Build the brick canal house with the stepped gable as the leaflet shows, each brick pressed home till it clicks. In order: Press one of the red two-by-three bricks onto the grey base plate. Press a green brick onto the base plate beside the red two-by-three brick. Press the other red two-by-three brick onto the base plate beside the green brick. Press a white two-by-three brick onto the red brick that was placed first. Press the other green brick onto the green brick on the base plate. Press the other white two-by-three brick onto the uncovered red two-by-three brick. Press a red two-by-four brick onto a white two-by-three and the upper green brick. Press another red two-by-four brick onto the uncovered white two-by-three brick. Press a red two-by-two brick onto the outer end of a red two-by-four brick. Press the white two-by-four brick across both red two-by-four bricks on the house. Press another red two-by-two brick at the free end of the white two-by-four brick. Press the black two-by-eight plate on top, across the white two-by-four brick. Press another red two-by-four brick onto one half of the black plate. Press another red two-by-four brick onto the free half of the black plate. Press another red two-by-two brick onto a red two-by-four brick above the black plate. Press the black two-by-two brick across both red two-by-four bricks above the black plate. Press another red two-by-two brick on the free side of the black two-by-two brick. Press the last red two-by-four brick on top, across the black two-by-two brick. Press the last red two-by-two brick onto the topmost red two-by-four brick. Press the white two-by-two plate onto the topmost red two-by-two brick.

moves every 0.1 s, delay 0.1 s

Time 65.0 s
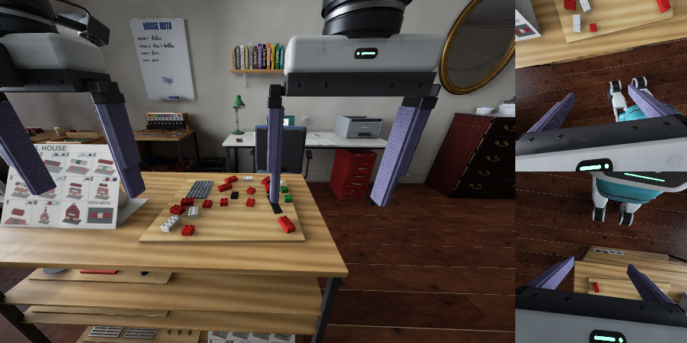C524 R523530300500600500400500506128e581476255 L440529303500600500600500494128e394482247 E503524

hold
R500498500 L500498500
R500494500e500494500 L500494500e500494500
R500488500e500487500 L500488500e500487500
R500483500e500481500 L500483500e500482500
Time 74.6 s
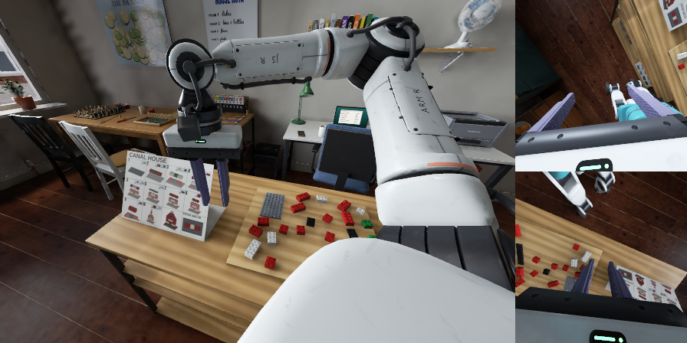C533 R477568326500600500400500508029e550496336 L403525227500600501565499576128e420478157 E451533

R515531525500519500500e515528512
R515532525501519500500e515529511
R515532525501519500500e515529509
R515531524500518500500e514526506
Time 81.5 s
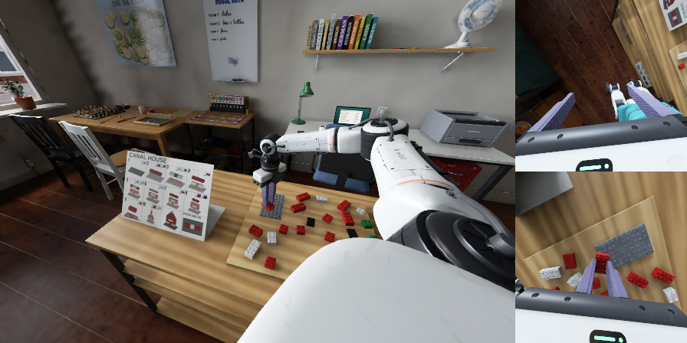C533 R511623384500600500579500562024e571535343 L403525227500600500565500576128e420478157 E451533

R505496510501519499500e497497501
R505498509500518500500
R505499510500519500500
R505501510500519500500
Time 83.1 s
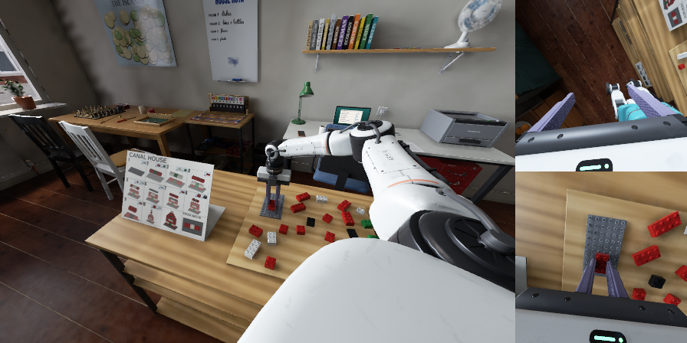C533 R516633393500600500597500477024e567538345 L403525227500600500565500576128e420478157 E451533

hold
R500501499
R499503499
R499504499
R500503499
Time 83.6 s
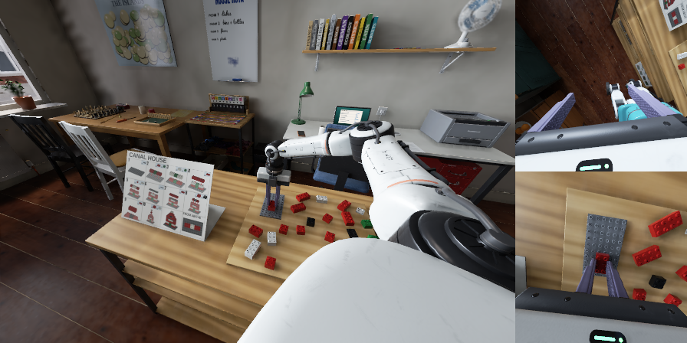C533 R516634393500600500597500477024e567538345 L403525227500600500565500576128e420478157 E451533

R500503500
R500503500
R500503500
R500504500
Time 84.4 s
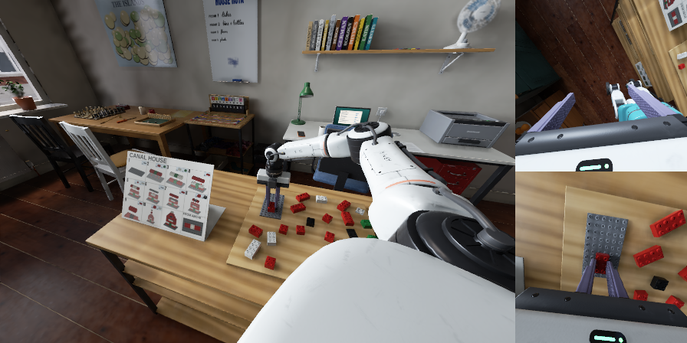C533 R516635394500600501597500477024e566539346 L403525227500600501565499576128e420478158 E451533

hold
hold
R500510500
R500506500e499498501
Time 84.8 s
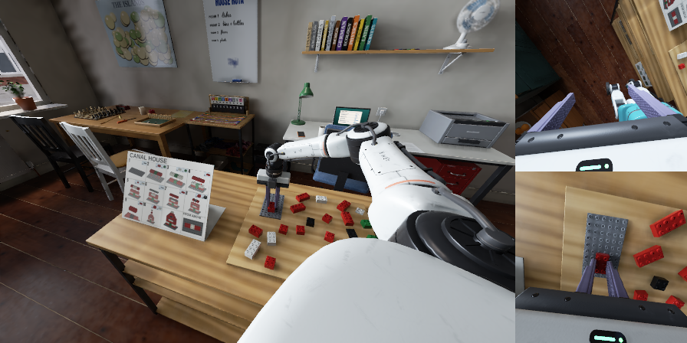C533 R516635394500600501597500477024e566539346 L403525227500600501565499576128e420478158 E451533

hold
R500505500
hold
hold
R500503500
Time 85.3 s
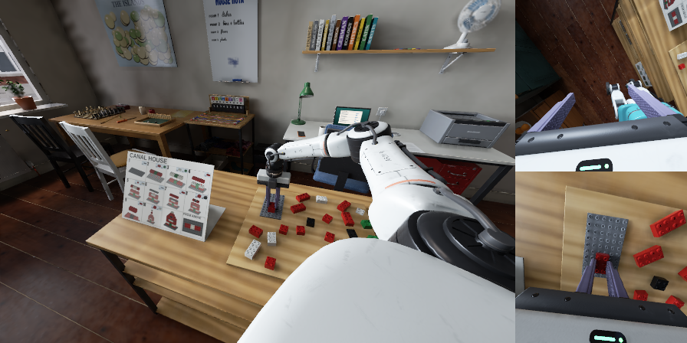C533 R516636393500600500597500477024e566538346 L403526227500600501565499576128e420478157 E451533

R500501500
hold
hold
R500501501
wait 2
R499501500
hold
R500501499
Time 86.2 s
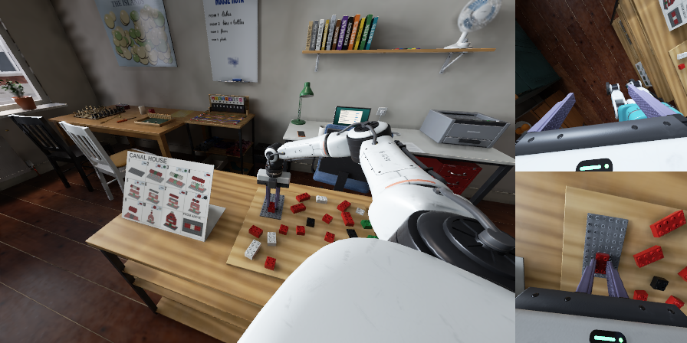C533 R516636393500600500597500477024e566538346 L403526227500600500565500576128e420478157 E451533

hold
R501501500
R501505500
R500509500
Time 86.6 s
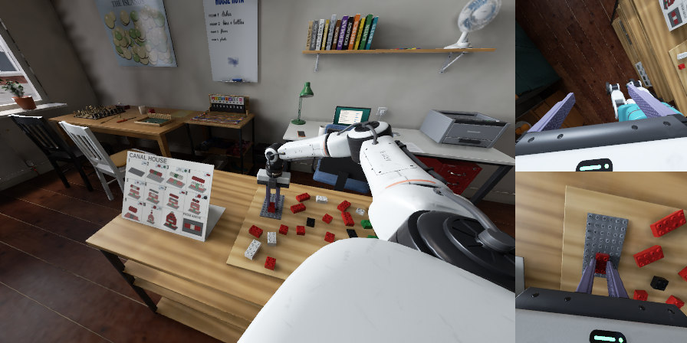C533 R516636393500600500597500477024e566538346 L403526227500600500565500576128e420478157 E451533

R500512500
R500515500
R500516500
R501515500
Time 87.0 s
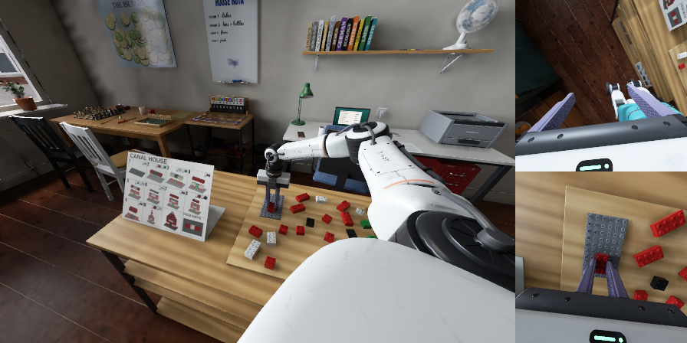C533 R516636394500600501597500477024e565539347 L403526227500600501565499576128e420479158 E451533

R501511500
R501506500
hold
R500505500
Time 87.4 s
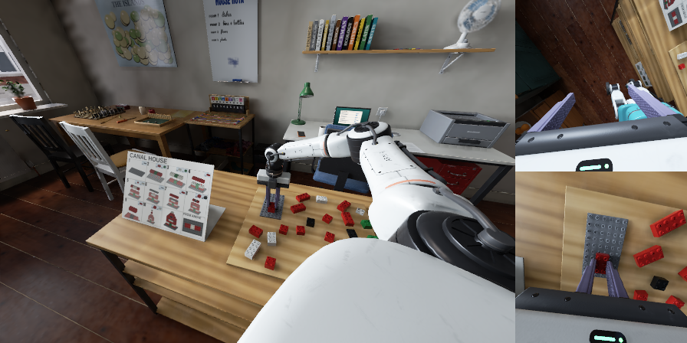C533 R516636393500600500597500477024e566538346 L403526227500600501565499576128e420478157 E451533

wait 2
R500503500
R500501500500499500500
R500500501
R501500501500499500500
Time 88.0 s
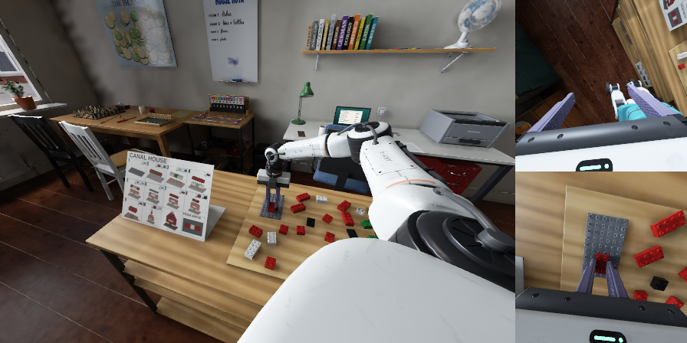C533 R516636393500600500597500478024e566538345 L403526227500600500565500576128e420478157 E451533

hold
R500501501
hold
R499501500
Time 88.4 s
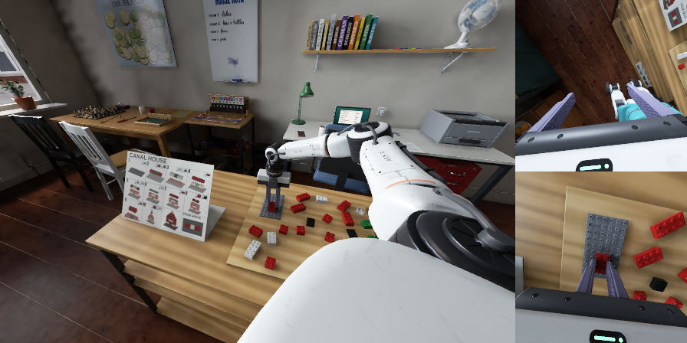C533 R516636393500600500598500478024e566538345 L403526227500600500565500576128e420478157 E451533

R499501499
R500501498
R501501499
R502501500
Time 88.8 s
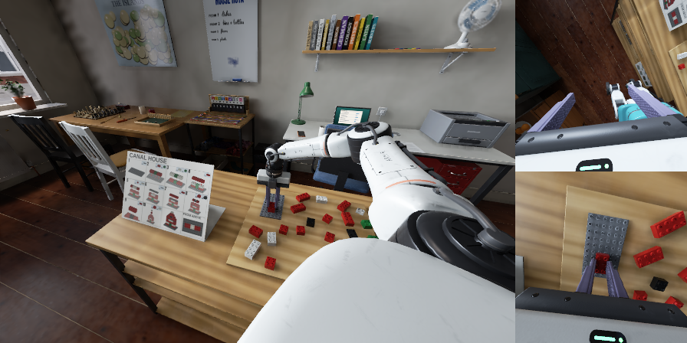C533 R516636393500600500598500478024e566538345 L403526227500600500565500576128e420478157 E451533

R501505501
R500510501
R500514501
R500517501
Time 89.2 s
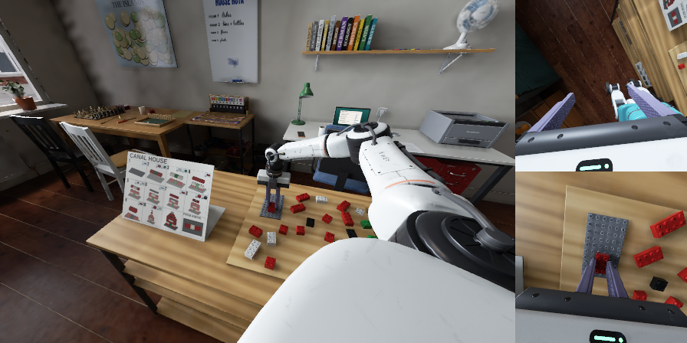C533 R516636394500600500598500478024e565539347 L403526227500600501565499576128e420478158 E451533

R500518501
R500517501
R500512501
R500507501
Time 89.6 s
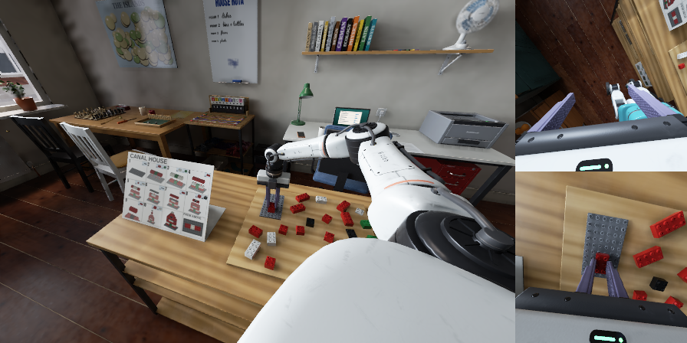C533 R516636394500600501598500478024e565539347 L403526227500600501565499576128e420478158 E451533

R500505501
hold
hold
R500503501
R500501501
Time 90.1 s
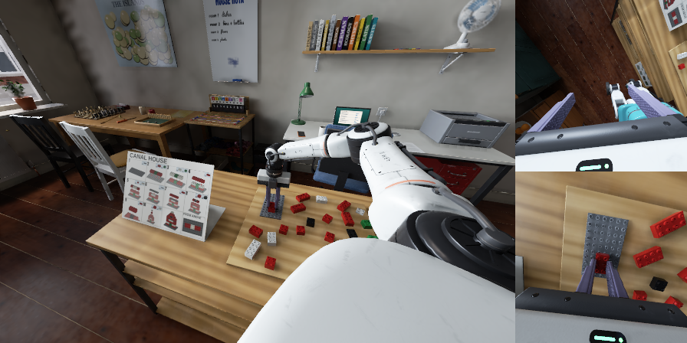C533 R516636393500600500598500478024e566539346 L403526227500600501565499576128e420478157 E451533

R500500501
hold
R500500501
R500501502
R499501501
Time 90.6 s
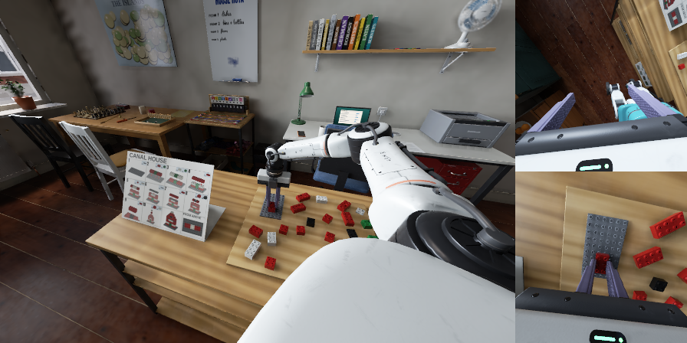C533 R516636393500600500598500478024e566539345 L403526227500600500565500576128e420478157 E451533

R499501500
R499501498
hold
R501501499
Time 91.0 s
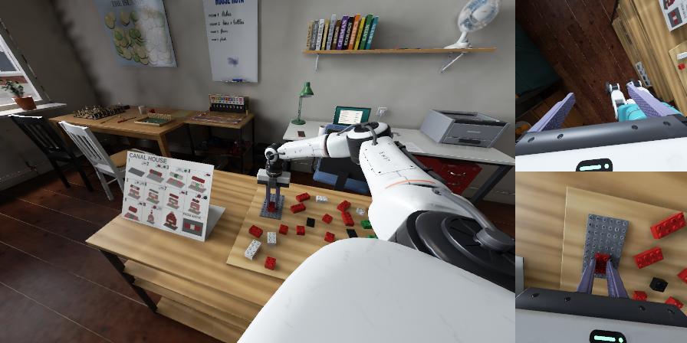C533 R516636393500600500598500478024e566539345 L403526227500600500565500576128e420478157 E451533

R502501500
R501506501
R500511501
R500515501
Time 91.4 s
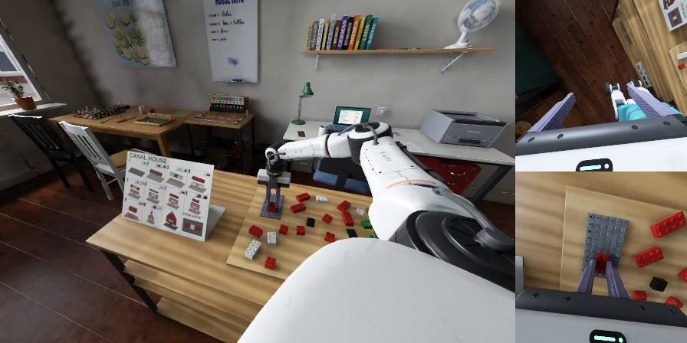C533 R516636393500600500598500478024e566539346 L403526227500600501565499576128e420478157 E451533

R500519501
R500520501
R500519501
R500513501
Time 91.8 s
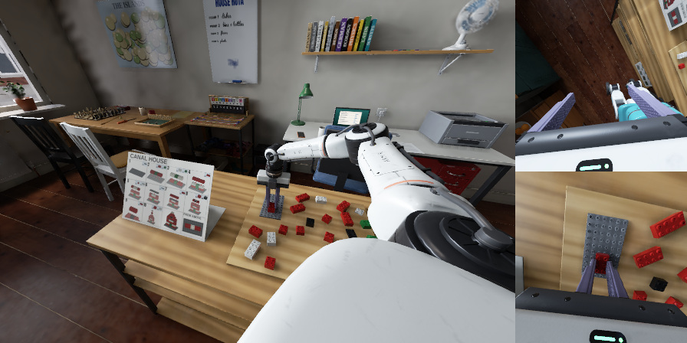C533 R516636395500600501598500478024e565539347 L403526227500600501565499576128e420479158 E451533

R500507501
R500505501
hold
hold
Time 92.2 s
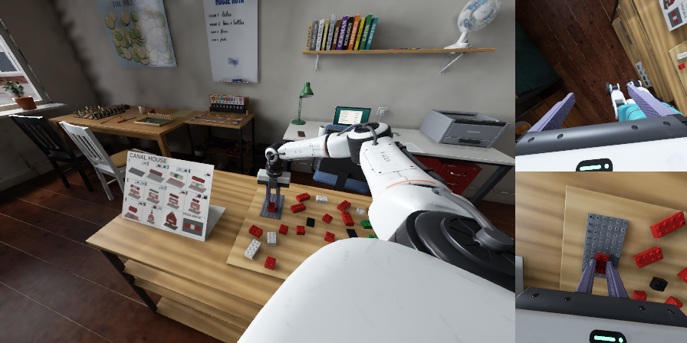C533 R516636393500600500598500478024e566539346 L403526227500600501565499576128e420478157 E451533

hold
R500503501
R500501501
hold
hold
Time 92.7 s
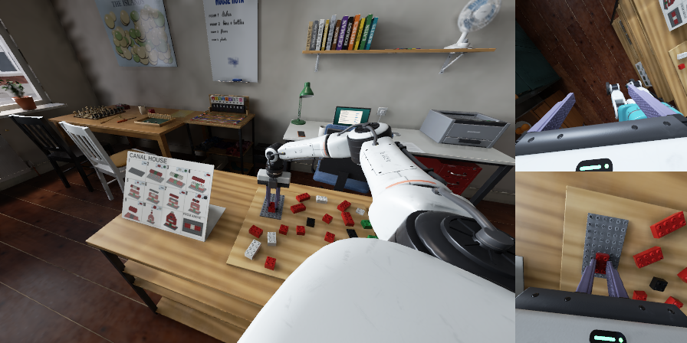C533 R516636393500600500598500478024e566539345 L403526227500600500565500576128e420478157 E451533

R500501501
R500501502
R499501501
R498501500
R498501498
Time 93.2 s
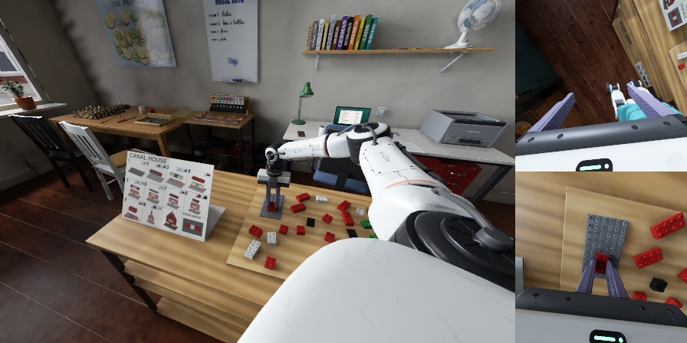C533 R516636394500600500598500478024e566539346 L403526227500600500565500576128e420478157 E451533

R500501498
R502501499
hold
R501505501
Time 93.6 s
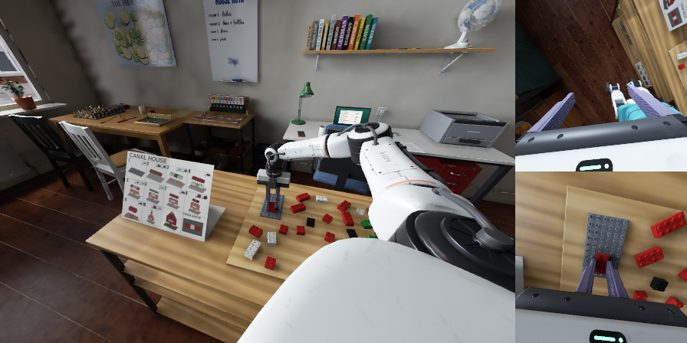C533 R516636393500600500598500478024e566539345 L403526227500600500565500576128e420478157 E451533

R500509501
R500512501e494500502 Le500501500
R500515501
R500519501
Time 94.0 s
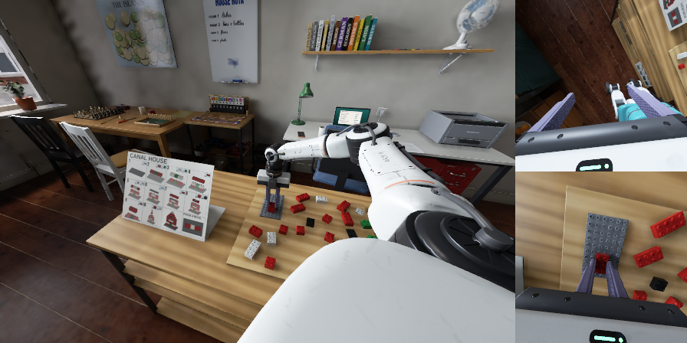C533 R516636394500600500598500478024e565539347 L403526227500600501565499576128e420478158 E451533

R500522501
hold
R501521501
R500514501
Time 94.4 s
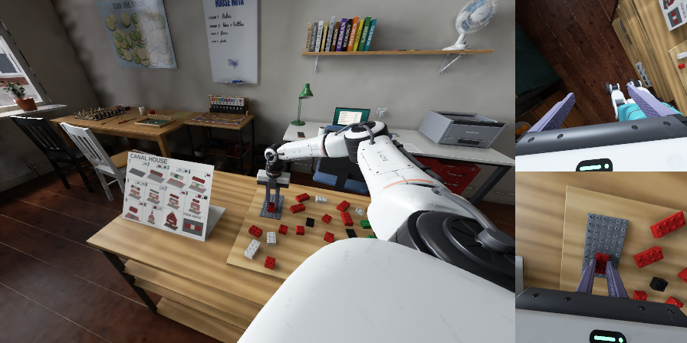C533 R516636395500600501598500478024e564539347 L403526227500600501565499576128e420479158 E451533

R500507501
R500505501
hold
hold
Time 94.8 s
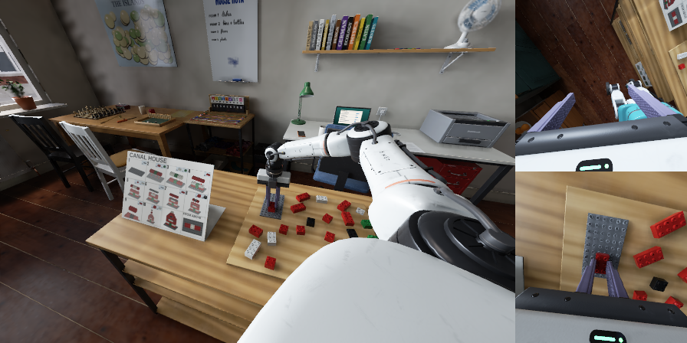C533 R516635393500600500598500478024e566538346 L403525227500600500565500576128e420478157 E451533

hold
R500500501
R500495500
R499492496500501500500
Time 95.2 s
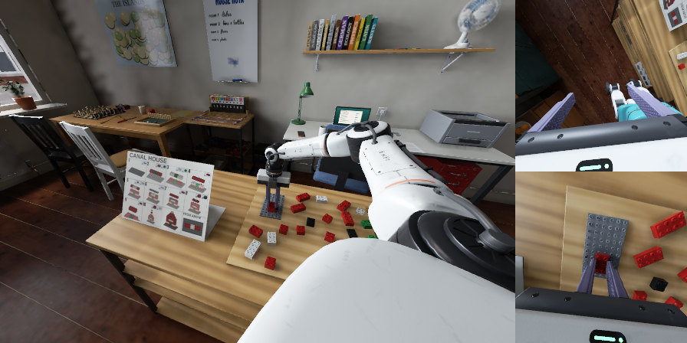C533 R516635393500600500598500478024e566538345 L403525227500600500565500576128e420478157 E451533

R498494492
R498497494
hold
hold
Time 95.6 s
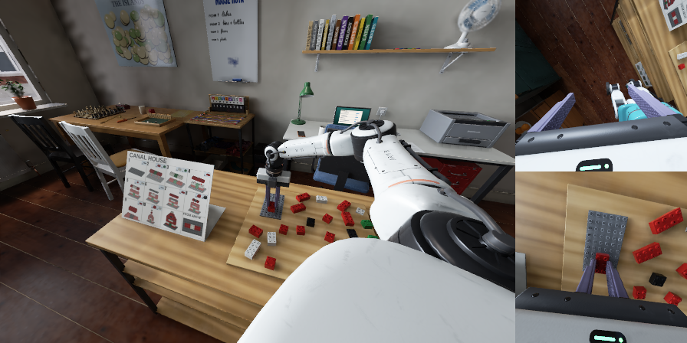C533 R515633391500600500597500478024e568537345 L403525227500600500565500576128e420478157 E451533

hold
R500502500
R500504500
R500505500
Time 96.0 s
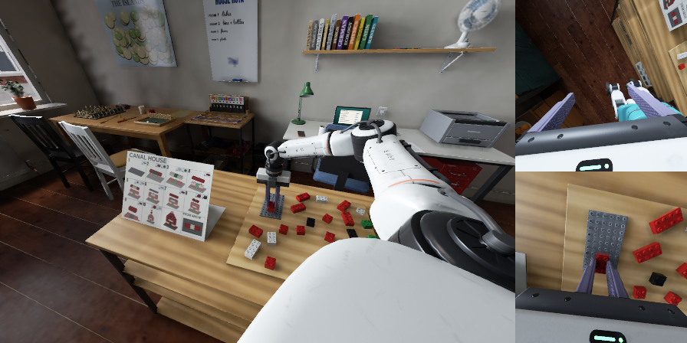C533 R515633391500600500597500477024e568537345 L403525227500600500565500576128e420478157 E451533

R500504500
R500503500
R500503500
R500504500
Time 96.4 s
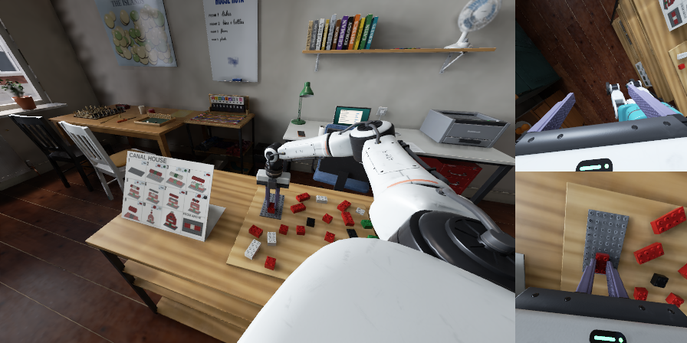C533 R515635391500600500597500477024e567538345 L403525227500600500565500576128e420478157 E451533

R500505500
R500506500
R500508500
R500511500
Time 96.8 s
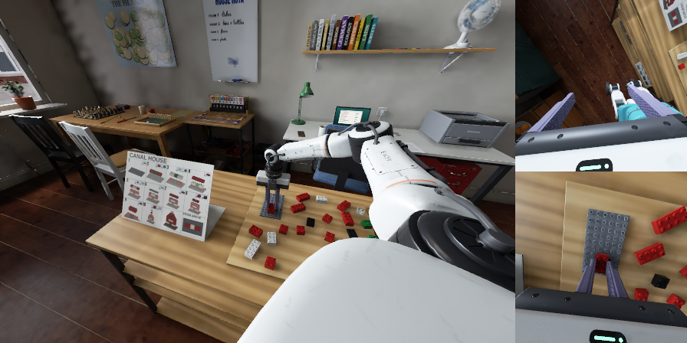C533 R515636391500600501597500477024e566538346 L403526227500600501565499576128e420478157 E451533

R500514500
hold
hold
R500507500
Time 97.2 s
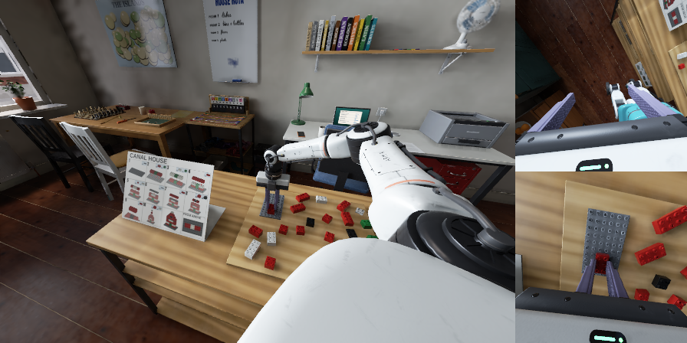C533 R515637392500600501597500477024e566539346 L403526227500600501565499576128e420478158 E451533

R500503500
R500502500
hold
hold
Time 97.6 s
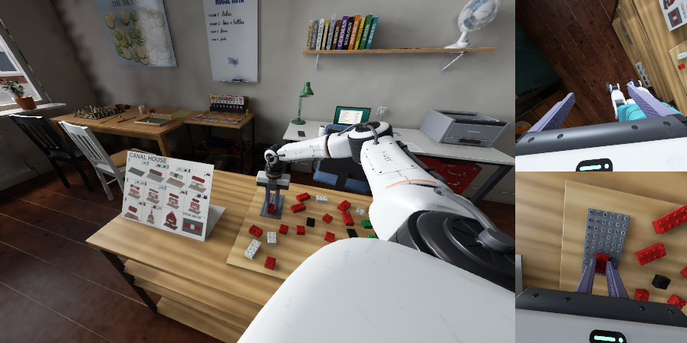C533 R515637391500600500597500477024e566538345 L403525227500600500565500576128e420478157 E451533

R500502500500500500517
hold
hold
hold
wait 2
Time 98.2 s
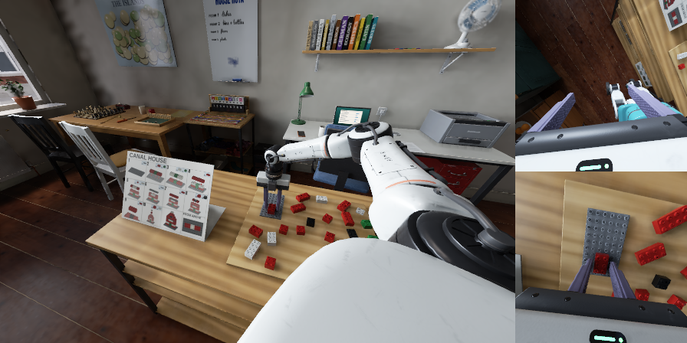C533 R516637391500600500597500477041e566538345 L403525227500600500565500576128e420478157 E451533

R501493499
R503480498
R513472495500499500488
R528472488
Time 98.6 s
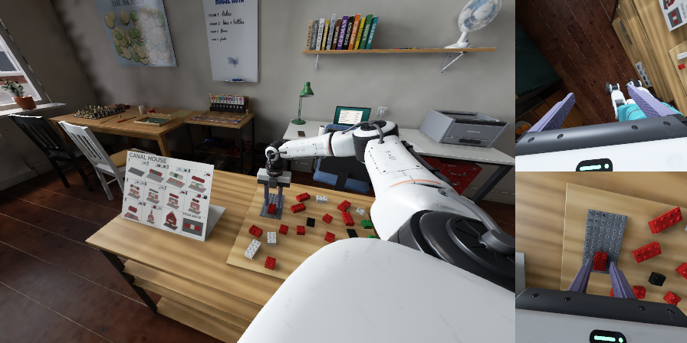C533 R518630390500600501598500478041e572537343 L403526227500600500565500576128e420478157 E451533

R541477483499499500500
R546485481
R548492480499499500500
R549497479e540515466
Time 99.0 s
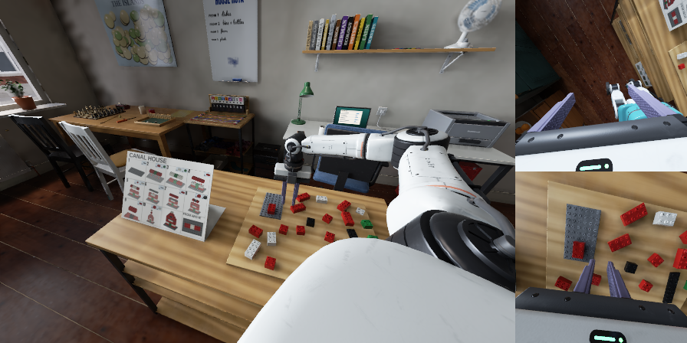C533 R534623383500600500598500479029e586538335 L403525227500600500565500576128e420478157 E451533

R549500479500499500500e537517464
R549502479500498500500e533516462
R549502480e528515462
R549504480499499499500e524513462
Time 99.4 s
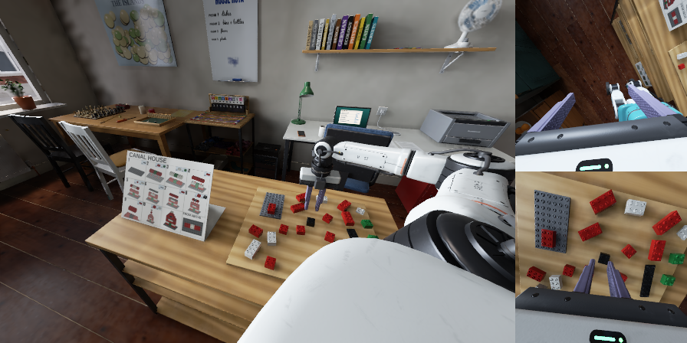C533 R559622373499600501598501481029e607547315 L403525227500600500565499576128e420478157 E451533

R549506480e521511461
R549506479499499499500
R548507480
R549508480500499500500e513504462
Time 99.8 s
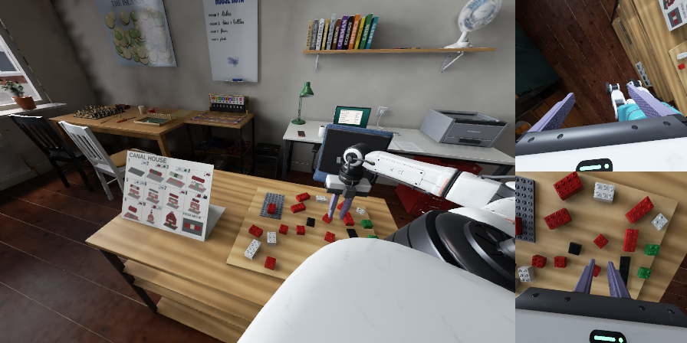C533 R577625365500600500598500483029e613550302 L403525227500600500565500576128e420478157 E451533

R549509480500499500500e510505464
R548510480e508502466
R544510481500499499500e505501473
R539510484e503502478
